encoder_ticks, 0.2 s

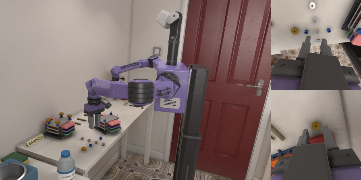R joints 115 73 48 96 -60 -86 -17, 485 -437 55, 0 0 -100, 88 -48 1, 40. L joints 117 72 57 121 -58 -95 41, 427 292 104, 0 -1 -100, -56 -83 1, 29. Torso joints 739. Base. Camera 123 1192 566, 11 -96 -27, -99 -13 6
3361,2881,2599,3143,1368,1073,1859,40,3383,2863,2691,3427,1390,972,2520,29,739,0,0,2048

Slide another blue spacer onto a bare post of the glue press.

3360,2880,2599,3142,1368,1075,1858,40,3329,2893,2671,3382,1317,1024,2487,29,739,0,0,2048
